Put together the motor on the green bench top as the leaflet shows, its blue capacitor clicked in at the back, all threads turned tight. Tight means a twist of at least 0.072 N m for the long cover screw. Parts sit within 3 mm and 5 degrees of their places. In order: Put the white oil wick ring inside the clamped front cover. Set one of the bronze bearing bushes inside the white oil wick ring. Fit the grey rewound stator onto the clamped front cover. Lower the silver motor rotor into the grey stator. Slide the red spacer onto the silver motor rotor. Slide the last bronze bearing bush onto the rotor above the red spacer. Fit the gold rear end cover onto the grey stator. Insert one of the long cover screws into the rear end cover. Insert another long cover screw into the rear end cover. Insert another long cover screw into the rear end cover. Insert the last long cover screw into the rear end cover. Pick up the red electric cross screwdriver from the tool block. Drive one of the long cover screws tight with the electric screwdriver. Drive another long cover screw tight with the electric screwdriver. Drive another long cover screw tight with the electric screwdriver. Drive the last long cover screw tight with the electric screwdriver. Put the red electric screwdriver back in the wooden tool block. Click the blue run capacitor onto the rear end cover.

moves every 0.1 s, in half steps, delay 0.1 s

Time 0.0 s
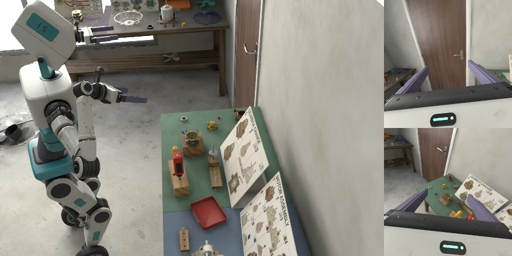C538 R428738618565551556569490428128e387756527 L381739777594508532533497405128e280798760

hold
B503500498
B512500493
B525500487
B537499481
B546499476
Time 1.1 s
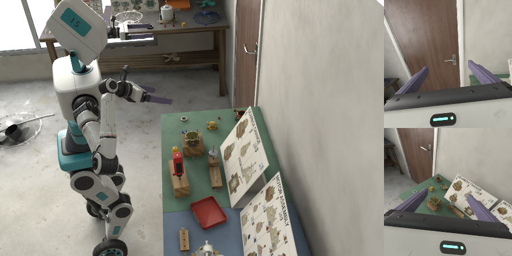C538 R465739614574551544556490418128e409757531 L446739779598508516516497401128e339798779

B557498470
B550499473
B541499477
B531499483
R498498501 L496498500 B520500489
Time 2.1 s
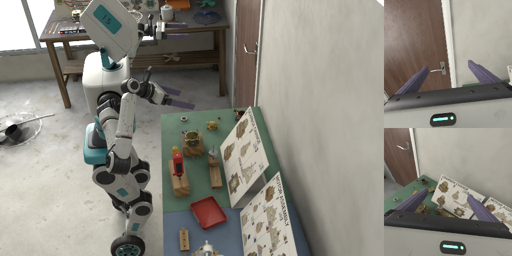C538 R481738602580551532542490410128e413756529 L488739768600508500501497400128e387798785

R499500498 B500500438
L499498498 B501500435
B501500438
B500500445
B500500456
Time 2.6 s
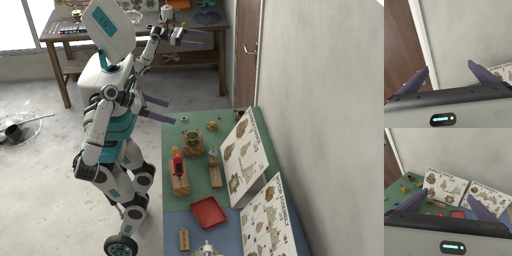C538 R464738580585551513520490403128e382757524 L510739739597508477477497403128e415798779

B500501472
L499500503 B500501489
R503500503
L499500503
hold
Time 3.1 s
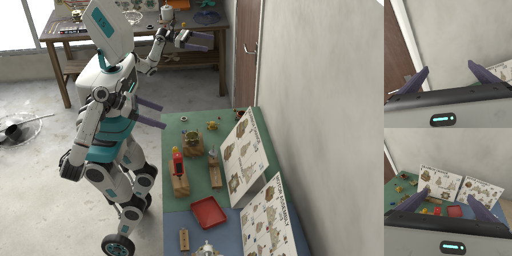C538 R460738576585551508515490402128e374756524 L513739733596508472472497404128e421798778

hold
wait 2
L500500494500502500500
L500502483499506503500
L501504470500508504500e517494500
L502508459500512506500e525492497
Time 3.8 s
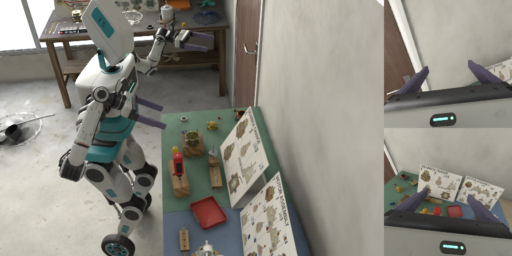C538 R460738576585551508515490402128e374756524 L513739730595509470470496405128e422797778

L500510449499516509500e527490498
L497512441500518511500e532484499
L492514433501520515500e536482499
L488518428504522516500e540476498
L484522423506524517500e540472498
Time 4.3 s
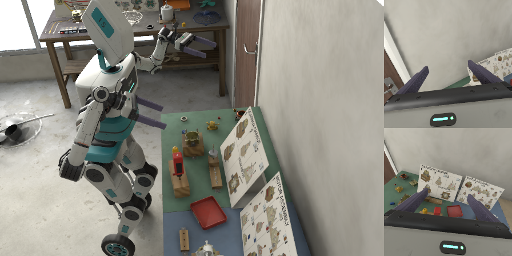C538 R460738576585551508515490402128e374756524 L512742714587519455455493411128e432793777

L480526422507524519500e542468497
L474530424510524522500e544464498
L468536431513524523500
L464540439517522523500
L461546448520520525500e535450502
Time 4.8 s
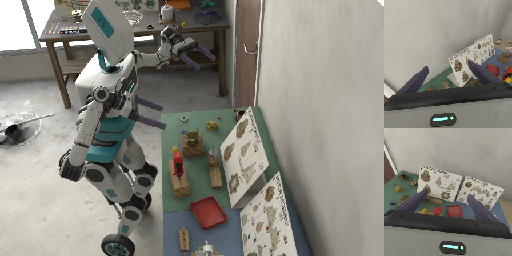C538 R460738576585551508515490402128e374756524 L505751694570540440439490422128e443782777

L460550462522516526500e531446503
L459552475525512527500e529444502
L458552490528510528500e523442504
L459552505528506528500e517442504
L462550518528502528500e512444504
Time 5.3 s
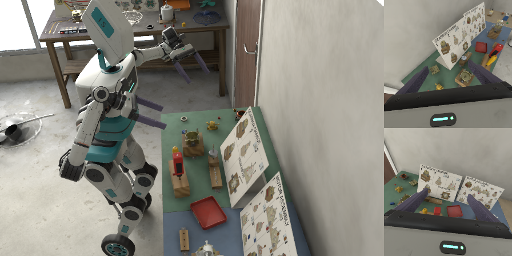C538 R460738576585551508515490402128e374756524 L494765686548569446432491427128e450766778

L464546528528500528500e503442509
L463542539529496527500e503446507
L464536546529492526500e499450509
L468530550526490524500e493454511
Re502502499 L468524552524490523500e489458511
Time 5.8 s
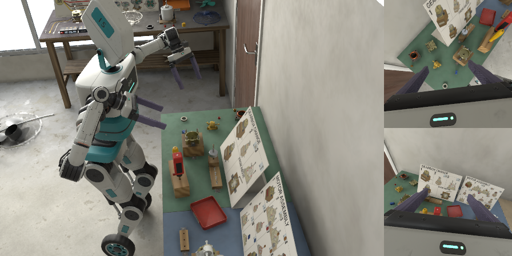C538 R460738576585551508515490402128e374756524 L484777696529591469437494423128e450752781

L468520552522488524500e488464509
L470514552521488522500e490470508
L471510549518488519500e486474509
L472508545515488518500e486474507
L474506540513488517500e486478507
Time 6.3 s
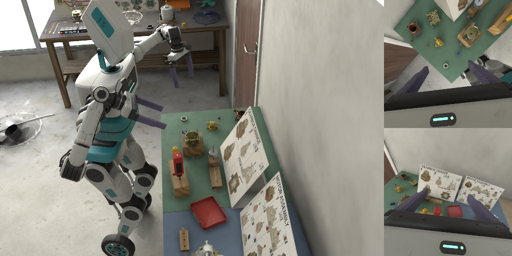C538 R460738576585551508515490402128e375756524 L476781710512599490447498415128e446743783

L478502534511490513500e488482507
L483502528511492511500e491486505
L485500523508492510500e493490505
L489500517505494507500e494494502
L491500510504498505500e498496501
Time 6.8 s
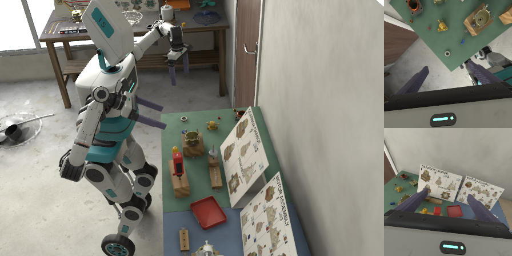C538 R460738576585551508515490402128e375756524 L470782718501600499455500411128e443740785

L495500504e500496500
hold
hold
hold
hold
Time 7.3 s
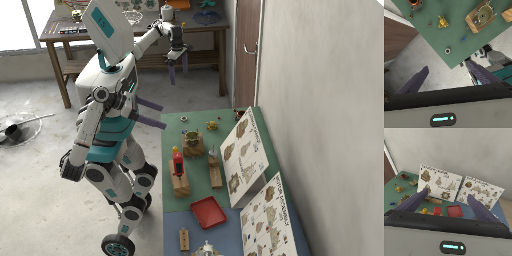C538 R460738576585551508515490402128e375756524 L470782719500600500455500410128e443739785

L500516500500498500460
L500536500500498500460
L501560502500500500460
L501578502
L500588500499500498460
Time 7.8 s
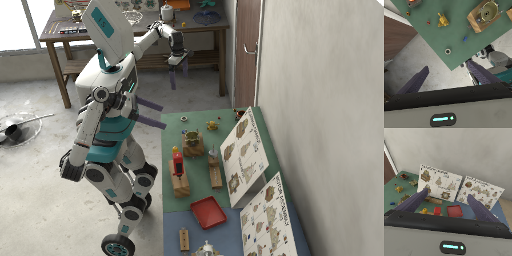C538 R460738576585551508515490402128e375756524 L470794719500600500456500410105e441744787

L500594500499500498460
L499596498498500501470
L500594500
L500594500499500498500
L500592500
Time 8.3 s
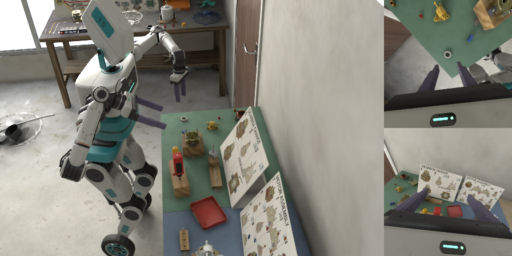C538 R460738576585551508515490402128e375756524 L470821719499600500456500410058e440751788

L500588500e505516496
L500578500
L500556500
L500534500
L500514500
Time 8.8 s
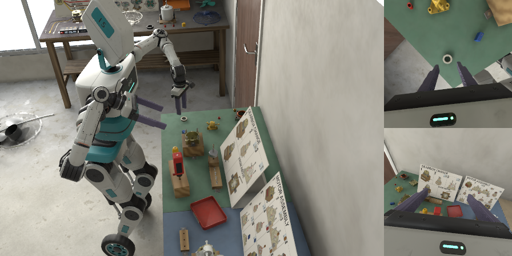C538 R460738576585551508515490402128e374756524 L470840719500600500456500410058e441755787

hold
hold
hold
hold
L507514497
L512530493
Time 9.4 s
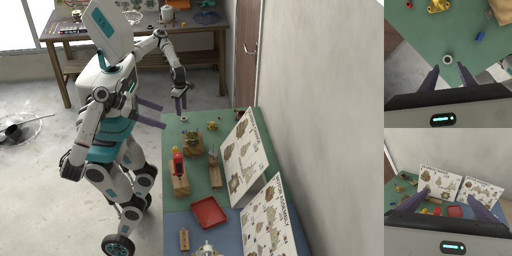C538 R460738576585551508515490402128e374756524 L470840719500600500456500410058e442756786

L511542494
L507546497
L504540499
L500530500
L500516500
